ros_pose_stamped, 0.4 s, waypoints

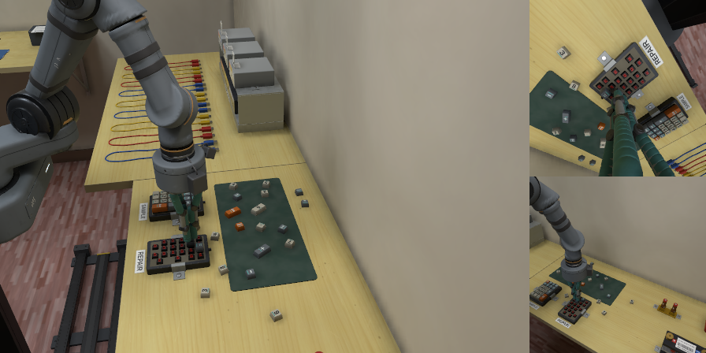R 454 -50 49, 1 0 -100, -100 -1 -1, 3. Base. Camera 486 -831 687, 14 83 -54, 98 -17 -1
pose: {position: {x: 0.4536, y: -0.0495, z: 0.0492}, orientation: {x: -0.710, y: 0.704, z: -0.003, w: 0.001}}
gripper: {position: 0.0033}
base: {forward: 0.0000, left: 0.0000, turn_left: 0.000}

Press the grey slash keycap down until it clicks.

pose: {position: {x: 0.4538, y: -0.0495, z: 0.0349}, orientation: {x: -0.710, y: 0.705, z: -0.002, w: 0.001}}
gripper: {position: 0.0049}
base: {forward: 0.0000, left: -0.0003, turn_left: 0.000}
